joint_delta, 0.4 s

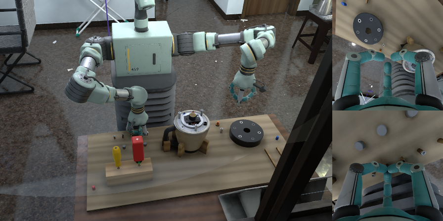R joints 99 11 -123 134 -127 73 72, 295 -48 29, 0 0 -100, -84 -54 0, 3, tips 0 -10 132, 8 4 132, -9 5 132. L joints 127 67 -110 110 -114 123 -29, 404 381 276, 0 0 -100, 88 -48 0, 16, tips 0 16 133, 14 -8 133, -14 -8 133. Torso joints 302. Base. Camera 1312 -103 1046, -75 14 -65, 16 99 3

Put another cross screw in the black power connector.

R593508583501647508439497t500502498i495497496m505497496 L500501500501500500500501t500500500i501500500m500500500 B500500500
